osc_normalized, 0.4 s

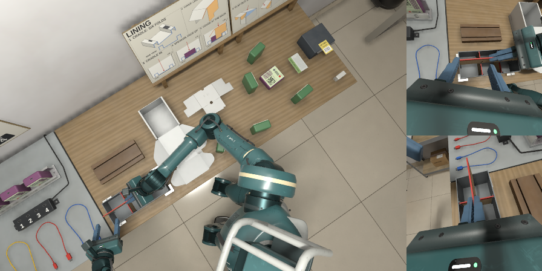R 536 -22 131, 54 54 -65, 70 -71 0, 2. L 567 71 220, 32 -60 -74, -88 -47 0, 64. Base. Camera 255 -190 1267, 3 -14 -99, -98 -21 0

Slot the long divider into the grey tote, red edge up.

[0.003, 0.002, -0.197, -0.011, -0.003, 0.000, 0.99, 0.000, 0.000, 0.000, 0.000, 0.000, 0.000, -0.16, -0.002, -0.001, 0.000]
